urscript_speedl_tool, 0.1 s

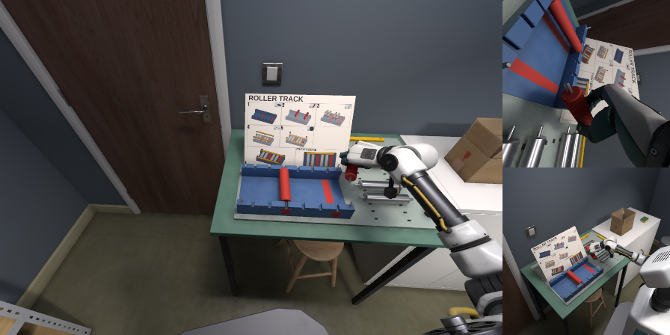R 361 522 541, 23 79 56, -90 -4 43, 29, tips 14 25 124, 24 69 125, 7 69 125, -10 43 56, -22 42 51. Base. Camera 653, 0 71 71, 100 0 0

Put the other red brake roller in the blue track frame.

speedl(in_tool([0.103, 0.081, -0.074, -0.41, 0.05, -0.54]), a=5)
rq_move(218)
set_thumb([0.000, 0.000, 0.000])
set_index([0.000, 0.000, 0.000])
set_middle([0.000, 0.000, 0.000])
set_ring([0.000, 0.000, 0.000])
set_little([0.000, 0.000, 0.000])
set_base([0.000, 0.000, 0.00])
